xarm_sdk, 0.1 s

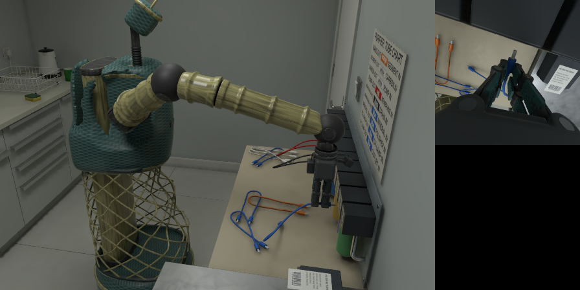R 837 -633 1048, 1 -1 -100, -4 -100 1, 13. Base. Camera 689 -1680 1688, -14 90 -41, 99 16 0
arm.set_servo_cartesian([836.9, -633.0, 1047.6, 179.5, -0.5, -2.0])
arm.set_gripper_position(98)
base.move(0.0, 0.0, 0.0)

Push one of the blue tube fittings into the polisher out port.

arm.set_servo_cartesian([845.3, -634.6, 1047.8, 179.5, -0.5, -2.0])
arm.set_gripper_position(0)
base.move(-0.1, 0.0, 0.0)
